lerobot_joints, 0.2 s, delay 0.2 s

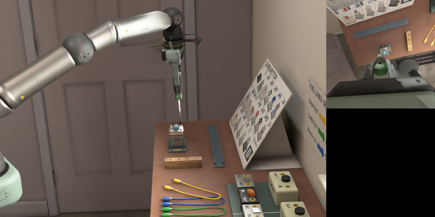R joints 10 59 22 32 -19 88 -134, 752 -44 255, 5 0 -100, -69 -72 -3, 32. Torso joints 579. Base. Camera -308 -1557 845, 51 78 -35, 82 -56 -5
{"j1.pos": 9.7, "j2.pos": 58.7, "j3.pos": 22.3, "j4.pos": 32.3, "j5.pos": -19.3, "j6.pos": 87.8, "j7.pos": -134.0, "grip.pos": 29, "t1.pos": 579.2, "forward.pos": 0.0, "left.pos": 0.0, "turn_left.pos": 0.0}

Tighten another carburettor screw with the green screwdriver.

{"j1.pos": 9.6, "j2.pos": 58.6, "j3.pos": 20.5, "j4.pos": 33.7, "j5.pos": -17.4, "j6.pos": 86.3, "j7.pos": -121.4, "grip.pos": 24, "t1.pos": 579.2, "forward.pos": 0.1, "left.pos": 0.0, "turn_left.pos": 0.0}
